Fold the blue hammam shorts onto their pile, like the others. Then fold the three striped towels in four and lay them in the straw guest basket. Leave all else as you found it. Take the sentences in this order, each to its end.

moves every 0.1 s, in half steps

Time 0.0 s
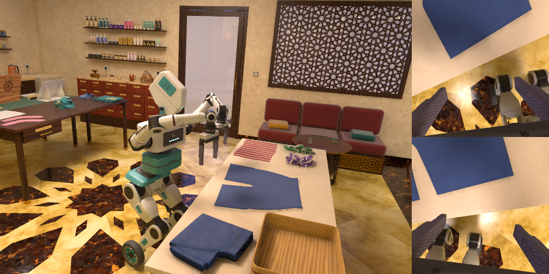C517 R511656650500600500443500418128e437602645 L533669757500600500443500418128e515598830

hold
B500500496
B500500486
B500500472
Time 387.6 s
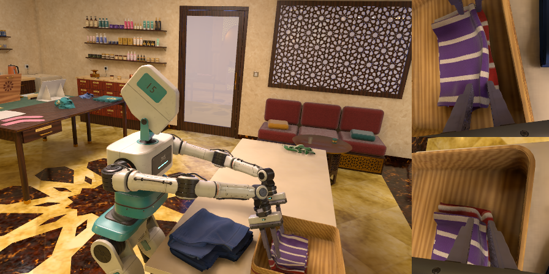C517 R579695500527590466412537529026e490623503 L593695541522587456412537529027e527641625

R483482507 L485482506502500506500
R483476504500500503500 L485476506
R487468502 L486468505
R491462504e495470493 L489462505e508478514
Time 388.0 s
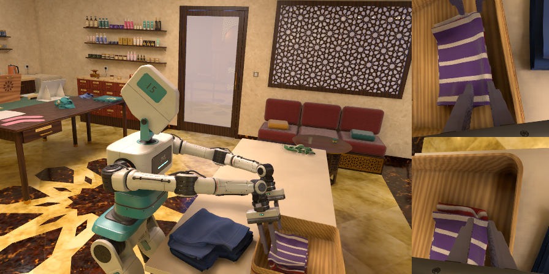C517 R576691501525591467411535529026e488619500 L590691542520588457411535530027e528639628

R492454503500502497500e493464490 L492454503499500498500
R492446503499502496500 L494446502499500496500
R493438500498500494500 L494438502498500494500
R494434502 L491434501498500494500
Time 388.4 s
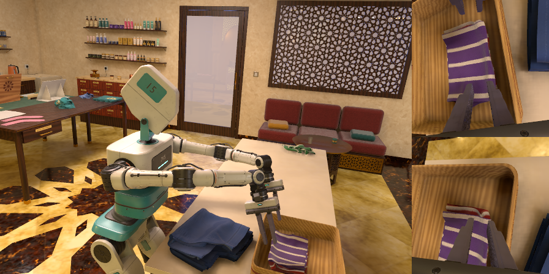C517 R575680502527590466412537530026e486610497 L588680542522587456412537529027e529634631

R488434504499500498500 L486434505
R477436509 L479436508
R464436511 L465436510
R453436513501500502500 L453436513501502502500
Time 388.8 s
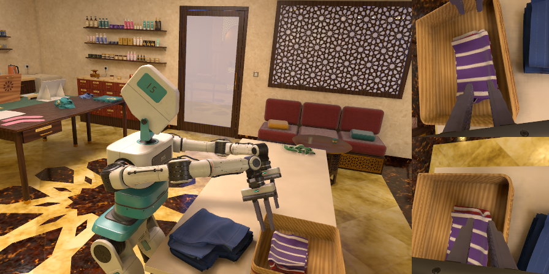C517 R570664503529590466413539529026e482602494 L583664544524586456413539529027e530628635

R445440519502500503500 L444440518501502504500
R441444520502500506500 L441444520502500506500
R444452518 L443452520502500506500e499472523
R450460516501500504500 L450460516
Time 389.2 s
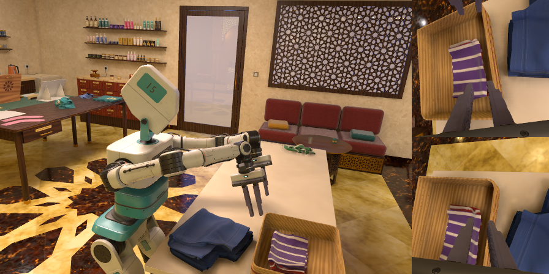C517 R557652508527591467412537529026e476593489 L571651548522587456412536529027e529623641

R462472512501502504500 L462474512501500504500
R476484507501502504500 L477484506
R488492504 L488492504
R496498501501500502500
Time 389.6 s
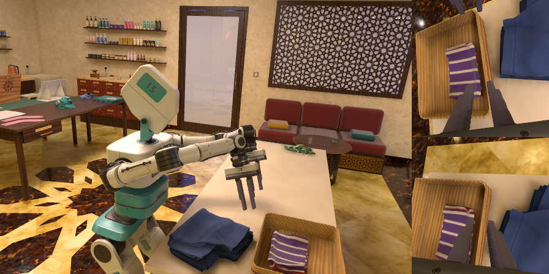C517 R551647510524591467411535530026e474590488 L565647550520588457411535529027e529621643

L500498500501500502500
hold
hold
B499500503
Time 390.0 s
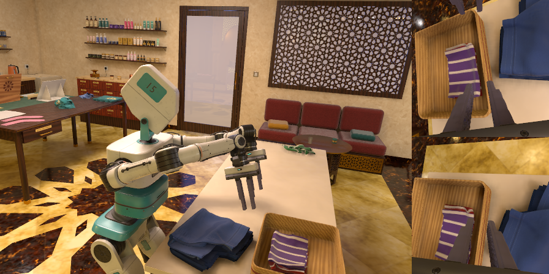C517 R551647510524591467411534530026e474590488 L565647550519588457411534529027e529621643

B497500513
B494500528
R501498504 L500500503 B492500543
L499500506 B489499554
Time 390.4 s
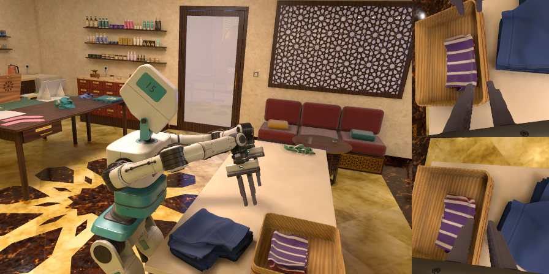C517 R554647518526591469409534525026e479590493 L565647559522588458409534524027e522621651

B487499563
R498500501 B486499569
B485499572
R501500502500498500500 B485499571
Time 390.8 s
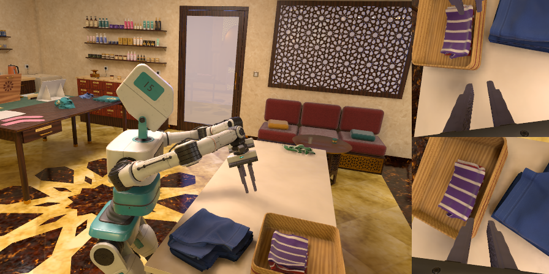C517 R559647546531591475406534507026e490590508 L562647589530588463406534506027e500621672

L500500500 B486499567
B488499560
B490500551
R500502497 B492500540
